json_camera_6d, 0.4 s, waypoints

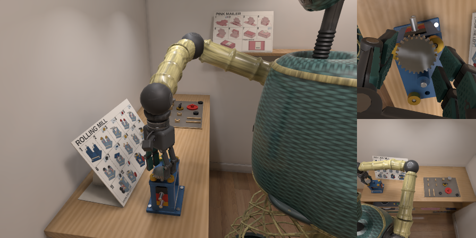R -55 153 657, 2 90 44, -80 -25 55, 58. Base. Camera 624, -1 -90 -44
{"arm": {"position": [-0.055, 0.153, 0.657], "rotation": [-0.606, 0.357, -0.710, -0.795, -0.253, 0.551], "gripper": 0.058}, "base": [0.000, 0.000, 0.000]}

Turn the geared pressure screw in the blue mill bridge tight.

{"arm": {"position": [-0.054, 0.152, 0.657], "rotation": [0.191, 0.429, -0.883, -0.981, 0.098, -0.165], "gripper": 0.058}, "base": [0.000, 0.000, 0.001]}
